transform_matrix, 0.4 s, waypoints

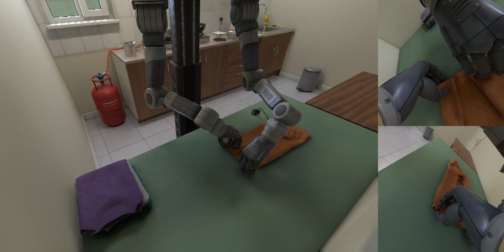R 383 -18 816, 0 7 -100, -12 99 7, 15, tips 16 34 123, 21 63 125, 4 66 125, -12 64 121, -28 66 110. L 514 -6 816, 0 2 -100, -11 99 2, 25, tips 15 -26 124, 21 -65 125, 4 -66 125, -12 -65 121, -28 -67 109. Base. Camera 831 -383 1354, -73 30 -61, 40 92 -2
right matrix: -0.993 -0.115 -0.002 0.383 -0.115 0.991 0.069 -0.018 -0.006 0.069 -0.998 0.816; gripper: 0.015; thumb: 0.016 0.034 0.123; index: 0.021 0.063 0.125; middle: 0.004 0.066 0.125; ring: -0.012 0.064 0.121; little: -0.028 0.066 0.110
left matrix: -0.994 -0.108 -0.001 0.514 -0.108 0.994 0.021 -0.006 -0.001 0.021 -1.000 0.816; gripper: 0.025; thumb: 0.015 -0.026 0.124; index: 0.021 -0.065 0.125; middle: 0.004 -0.066 0.125; ring: -0.012 -0.065 0.121; little: -0.028 -0.067 0.109
base: 0.000 0.000 0.000

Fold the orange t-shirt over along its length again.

right matrix: -0.994 -0.107 -0.010 0.383 -0.107 0.992 0.067 -0.015 0.003 0.067 -0.998 0.814; gripper: 0.011; thumb: 0.015 0.034 0.124; index: 0.021 0.059 0.125; middle: 0.004 0.061 0.125; ring: -0.012 0.060 0.121; little: -0.028 0.062 0.110
left matrix: -0.994 -0.108 -0.004 0.514 -0.108 0.994 0.018 -0.003 0.002 0.018 -1.000 0.814; gripper: 0.013; thumb: 0.015 -0.032 0.124; index: 0.021 -0.059 0.126; middle: 0.004 -0.059 0.125; ring: -0.012 -0.060 0.122; little: -0.028 -0.062 0.109
base: -0.001 0.001 0.000
